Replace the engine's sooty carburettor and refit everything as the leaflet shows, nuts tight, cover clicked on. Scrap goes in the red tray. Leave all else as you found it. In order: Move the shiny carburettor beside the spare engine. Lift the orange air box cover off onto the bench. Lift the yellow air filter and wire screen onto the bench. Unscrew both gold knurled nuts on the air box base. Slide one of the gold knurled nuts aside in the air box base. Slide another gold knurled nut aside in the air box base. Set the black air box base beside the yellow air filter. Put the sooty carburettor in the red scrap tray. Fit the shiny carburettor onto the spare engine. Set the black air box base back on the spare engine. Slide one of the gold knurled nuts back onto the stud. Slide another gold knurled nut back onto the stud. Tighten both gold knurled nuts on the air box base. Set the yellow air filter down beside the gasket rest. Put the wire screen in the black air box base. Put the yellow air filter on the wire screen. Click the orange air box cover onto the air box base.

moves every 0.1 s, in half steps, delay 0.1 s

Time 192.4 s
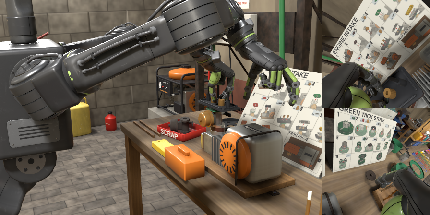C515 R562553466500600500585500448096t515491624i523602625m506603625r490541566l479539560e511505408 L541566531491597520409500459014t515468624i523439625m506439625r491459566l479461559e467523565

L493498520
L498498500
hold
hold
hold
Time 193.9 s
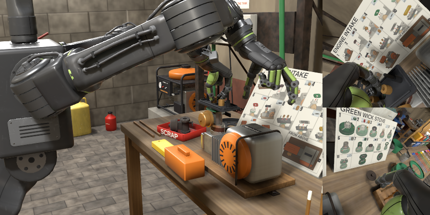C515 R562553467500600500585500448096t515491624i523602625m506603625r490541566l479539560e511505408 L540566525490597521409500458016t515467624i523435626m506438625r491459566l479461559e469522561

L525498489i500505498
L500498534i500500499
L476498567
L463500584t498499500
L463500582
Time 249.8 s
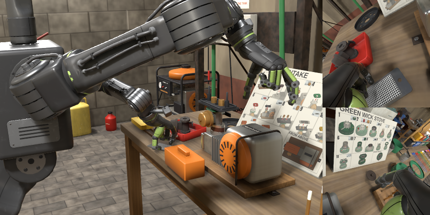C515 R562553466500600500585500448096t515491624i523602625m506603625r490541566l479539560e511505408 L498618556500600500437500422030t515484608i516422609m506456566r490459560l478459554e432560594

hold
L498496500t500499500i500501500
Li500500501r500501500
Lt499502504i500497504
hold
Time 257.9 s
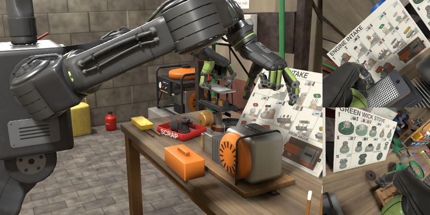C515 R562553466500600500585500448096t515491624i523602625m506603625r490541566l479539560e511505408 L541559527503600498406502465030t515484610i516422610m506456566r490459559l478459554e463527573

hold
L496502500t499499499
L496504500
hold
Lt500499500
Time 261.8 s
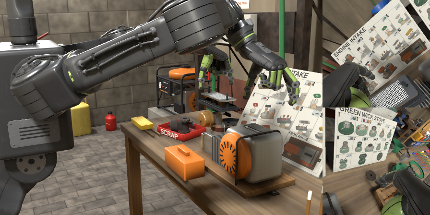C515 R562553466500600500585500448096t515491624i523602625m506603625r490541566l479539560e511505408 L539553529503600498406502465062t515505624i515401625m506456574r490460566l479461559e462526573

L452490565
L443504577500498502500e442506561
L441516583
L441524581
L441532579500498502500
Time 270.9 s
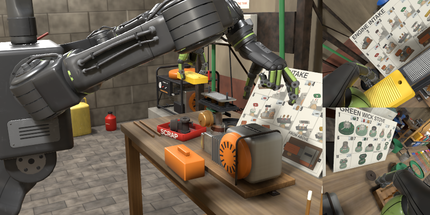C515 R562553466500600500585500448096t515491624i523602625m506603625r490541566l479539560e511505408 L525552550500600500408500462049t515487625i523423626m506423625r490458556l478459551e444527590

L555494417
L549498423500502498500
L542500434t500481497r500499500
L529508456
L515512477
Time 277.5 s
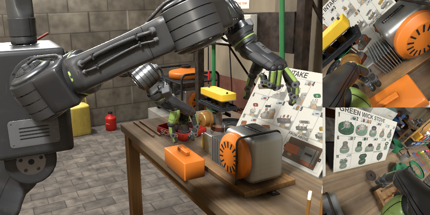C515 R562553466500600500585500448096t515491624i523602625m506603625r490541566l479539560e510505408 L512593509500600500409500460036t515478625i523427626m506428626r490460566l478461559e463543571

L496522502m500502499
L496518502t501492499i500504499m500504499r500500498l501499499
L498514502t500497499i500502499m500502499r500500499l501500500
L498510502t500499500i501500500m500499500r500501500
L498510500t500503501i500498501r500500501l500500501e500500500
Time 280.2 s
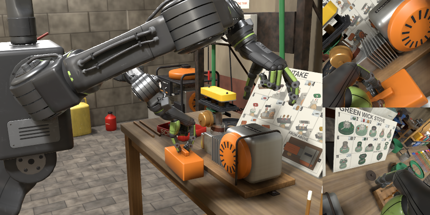C515 R562553466500600500585500448096t515491624i523602625m506603625r490541566l479539560e511505408 L512600510500600500408500460009t515466624i524442626m507441625r490460563l479461557e463547571

L498470502r500500497l500500498
L500462502
L500442502m499506498r500499497l500499498
L500424502
L504406504e504444500
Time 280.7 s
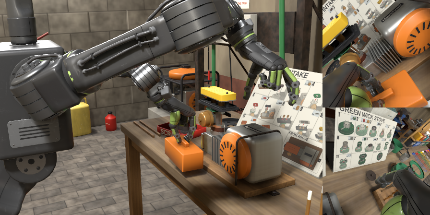C515 R562553466500600500585500448096t515491624i523602625m506603625r490541566l479539560e510505408 L512591510500600500408500460009t515466624i524442626m507441625r490459559l479460553e463543572

L506398506r500499498l500499498e500438502
L510394509e500442496
L515396511e498446496
L521398515r499499499e498448492
L527402520e496452494
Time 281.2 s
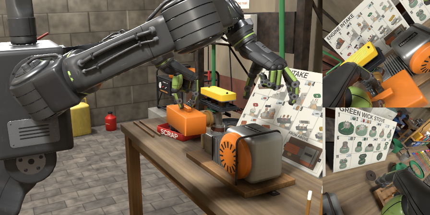C515 R562553466500600500585500448096t515491624i523602625m506603625r490541566l479539560e510505408 L515564512500600500408500460009t515466624i524442626m506441625r490458556l478459551e463527572

L537406526e494452494
L544412533
L556428539
L567448546502502498500
L567474548
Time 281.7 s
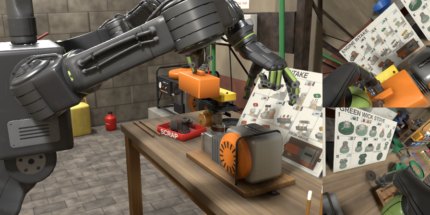C515 R562553466500600500585500448096t515491624i523602625m506603625r490541566l479539560e511505408 L526540519499600499408499461009t515466624i524442626m506441625r490458556l478458551e462516569

L560496544500502498500
L540512530
L521518517
L506512506
hold
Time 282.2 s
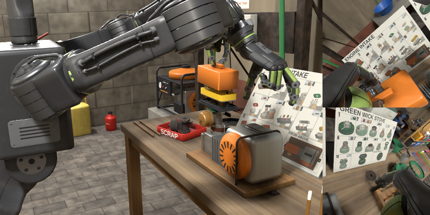C515 R563553466500600500585500448096t515491624i523602625m506603625r490541566l479539560e510505408 L540539529499600500407499462009t515466624i524442626m506441625r490458556l478458551e464517568

hold
hold
L500506498500496500500
L500512498500492500500
L500520498
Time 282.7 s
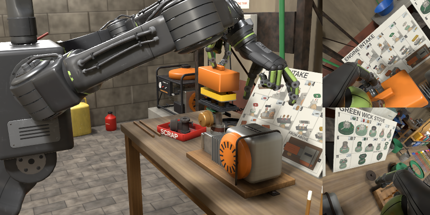C515 R562553466500600500585500448096t515491624i523602625m506603625r490541566l479539560e510505408 L541540529500600500408500461009t515466624i524442626m506441625r490458556l478458551e464517568

L498524500
L496528502t503486495r500499500
L496528502
L496528502e500508504
L496526500e500510504
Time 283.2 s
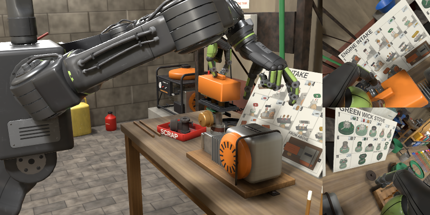C515 R562553466500600500585500448096t515491624i523602625m506603625r490541566l479539560e510505408 L541548528500600500409500459009t515466624i524442626m506441625r490457556l478458551e464521568

L496514500
hold
hold
hold
L498498502500502500500
L498500502
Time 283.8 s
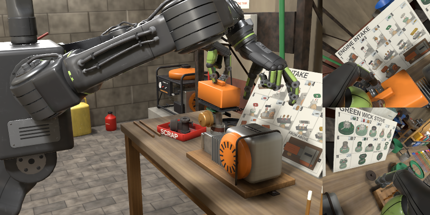C515 R562553466500600500585500448096t515491624i523602625m506603625r490541566l479539560e510505408 L541551528500600500409500459009t515466624i524442626m506441625r490457556l478458551e464523569

L498504502500502500500
L498506502
L496506502
L496506500t503486496i498510496
L496510500
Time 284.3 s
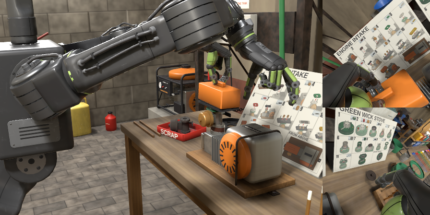C515 R562553466500600500585500448096t515491624i523602625m506603625r490541566l479539560e511505408 L541553528500600500408500460009t515466624i524442626m506441625r490457556l478458551e464524570

L498510500
L500512500
L500514500
L500518500
L500522500
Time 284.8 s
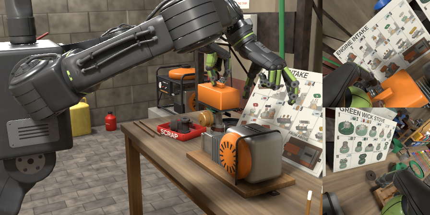C515 R562553466500600500585500448096t515491624i523602625m506603625r490541566l479539560e511505408 L541554529500600500408500460009t515467625i523443625m506442624r490457556l478458551e464524570

L500524500i499508498m500503499
L498528500t501484495i499506498m500504498
L498530500
L500534500
L500536500
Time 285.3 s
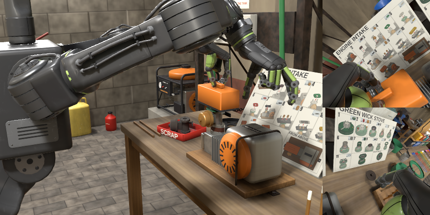C515 R562553466500600500585500448096t515491624i523602625m506603625r490541566l479539560e511505408 L541554529501600500408501460009t515466624i523443625m506442624r490457556l478458551e464525570

L502500500500500502500
hold
hold
L498500500
Lt503483495i500505498m500503499
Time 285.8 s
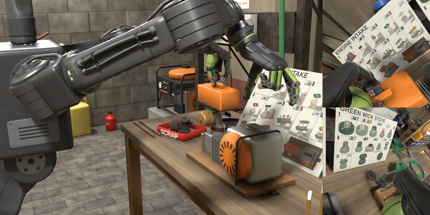C515 R563554466500600500585500448096t515491624i523602625m506603625r490541566l479539560e511505408 L541554529500600499408499460009t514468625i523444625m506443624r490457556l478458551e464525570

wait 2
L500498498
L500496498
L500492498500500500500
hold
L500492498
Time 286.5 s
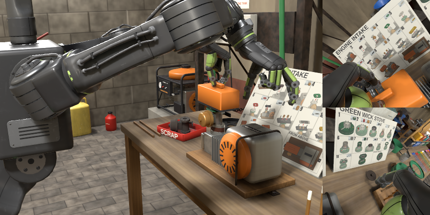C515 R562553466500600500585500448096t515491624i523602625m506603625r490541566l479539560e511505408 L541554529499600499408499460009t515467625i524443625m506442624r490457556l478458551e464525570

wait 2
Lt501490497i499504499m500503499
L500490500t500498500i500501500m500501500
Lt500502500i500498500m500498500
L500488498t500504500i500496500m500496500
L498478500t501506499i500491500m500492500r500501501l500501501
L494468502t501519499i500480500m500480501r500500503
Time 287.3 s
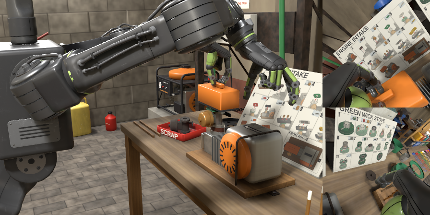C515 R562553466500600500585500448096t515491624i523602625m506603625r490541566l479539560e510505408 L541553528500600499408500460015t514470625i524441625m506440625r490457556l478458551e464524570

L482468501t500520500i500478500m500478501r500501504l501502505
L468474502t500515500i500483500r500501503l501501504
L450474505t500506500r500503504l501502504
L434468504r500502504l500500504
L422464505500498500500e472478528
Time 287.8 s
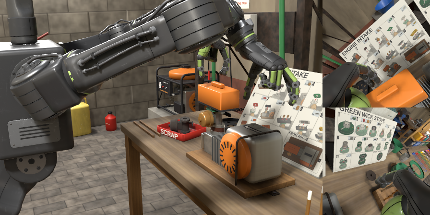C515 R562553466500600500585500448096t515491624i523602625m506603625r490541566l479539560e510505408 L535545529500600500408500460059t515491625i524416626m506417626r490459561l479461556e462521572

L416462505r500500502l500500503e468474530
L420466505r500500502e462462528
L428470506502498502500r500500502e458454526
L442478505e463458518
L460486502e475474513
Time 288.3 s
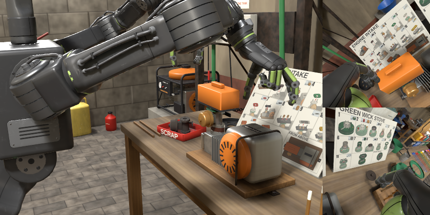C515 R562553466500600500585500448096t515491624i523602625m506603625r490541566l479539560e510505408 L514537530501600501409501459060t515491625i524416626m506416626r490460565l478461560e452512580

L478492501
hold
hold
hold
hold
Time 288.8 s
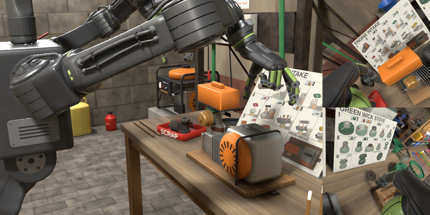C515 R562553466500600500585500448096t515491624i523602625m506603625r490541566l479539560e511505408 L509535530500600501409500459060t515491625i524416626m506416626r490460566l478461560e448509582

L496498500
hold
L496498500
hold
hold
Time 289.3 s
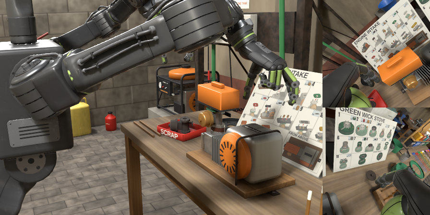C515 R562553466500600500585500448096t515491624i523602625m506603625r490541566l479539560e511505408 L509535530500600501409500459060t515491625i524416626m506416626r490460566l478461560e448509582

hold
hold
hold
hold
hold
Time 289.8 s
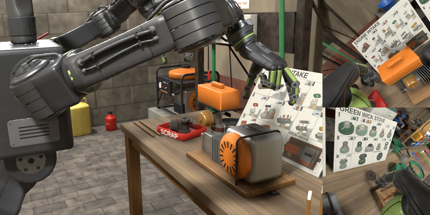C515 R562553466500600500585500448096t515491624i523602625m506603625r490541566l479539560e511505408 L509535530500600501409500459060t515491625i524416626m506416626r490460566l478461560e448509582

done
